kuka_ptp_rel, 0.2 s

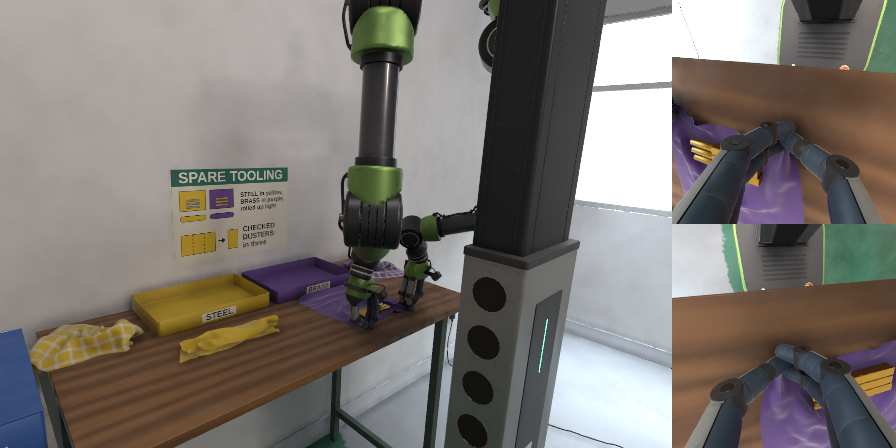R joints -26 -25 99 -25 -87 -60, 256 -158 860, 0 21 -98, 0 98 21, 0, tips 0 -3 145, 12 0 146, -12 5 147. L joints -47 -16 93 -14 -92 -41, 255 28 860, 0 -32 -95, 0 95 -32, 0, tips 0 4 145, 12 2 145, -12 -6 148. Torso joints 839. Base. Camera -430 777 1344, 73 -66 -21, -66 -75 4

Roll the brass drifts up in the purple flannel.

R: PTP_REL {A1 -2.35, A2 -2.06, A3 1.15, A4 0.84, A5 -0.07, A6 2.36}
L: PTP_REL {A1 -2.87, A2 -1.43, A3 1.11, A4 0.78, A5 -0.58, A6 2.75}
